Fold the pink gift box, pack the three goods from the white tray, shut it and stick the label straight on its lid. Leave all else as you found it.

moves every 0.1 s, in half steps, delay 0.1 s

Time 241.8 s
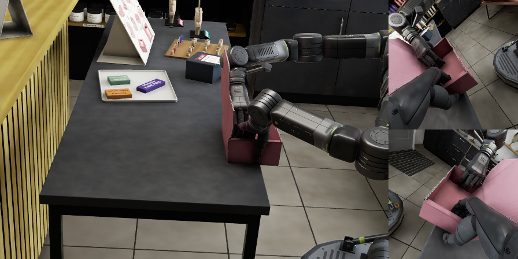C526 R556701671512599496504496400058t515510625i521583626m504584625r488583621l472586609e609653739 L562698623499600500504500400003t515463623i521445624m504444623r488443620l472444609e620654553

hold
hold
Rm501509504 Li494517491
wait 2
L502524504
L502528504
L502530504
L502532504
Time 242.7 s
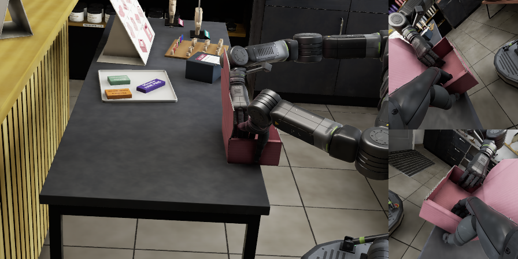C526 R556701671512599496504496400058t515510625i521583626m504584625r488583621l472586609e609653739 L562699623499600500505500400003t517463623i526445624m504444623r488443620l473444609e620654553

hold
L502532504
L502532504
hold
Rm501508504 L502532504
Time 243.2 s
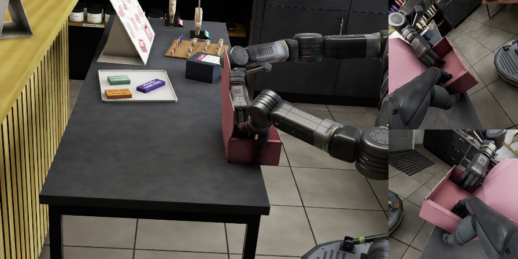C526 R556701671512599496504496400058t515510625i521583626m504584625r488583621l472586609e609653739 L562699623498600500505500400003t517463623i526445624m504444623r488443620l473444609e620655553

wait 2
R506530506510498496500t500505500i500495500m500497502r500495500l500494500 Lt503469484i494514494m500505498r500501500l500501500
R508526508510498498500m500495501 L502528504t502473488i494511496m500503499
R510524510510498498500r500495500l500495500 Lt501477490i495510496m500502499r500500501
R510520514510498498500t500504500i501495500m501495501r500495500l500495500 L500524504t502479492i498510497m500502500l500501500
R508516514508498498500t500504500i501494500r500495500l500494500 Lt502482493i499509496
